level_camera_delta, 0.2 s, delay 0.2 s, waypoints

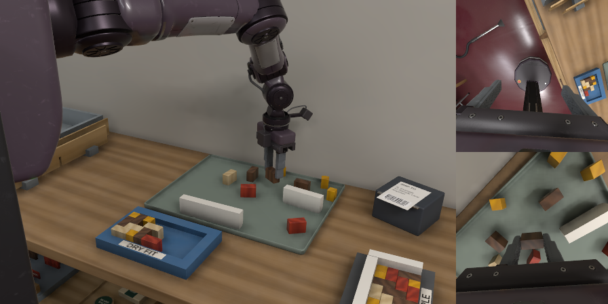R 124 546 1104, 0 100 0, 47 0 -88, 39. L -574 213 798, 0 100 0, 85 0 52, 110. Base. Camera 1470, 0 41 91, 100 -1 0

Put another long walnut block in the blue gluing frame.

R446466444500528500495 L500500499500500500500 B500500500
